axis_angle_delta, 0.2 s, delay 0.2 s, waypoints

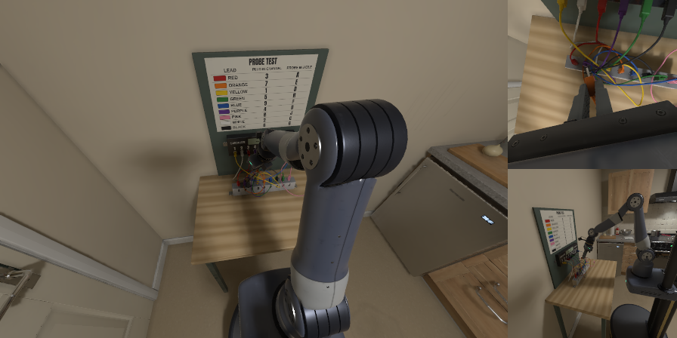R 540 60 1087, 38 19 -91, 46 -89 0, 12. Base. Head -8 45. Camera 21 142 1609, 70 -10 -71, -14 -99 0

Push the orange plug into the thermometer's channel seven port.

position: 6.0 -9.4 -0.3; rotation: 0.01 -0.03 -1.00 20.4; gripper: 0.0
base: 0.0 0.0 0.0
head: 0.1 0.1
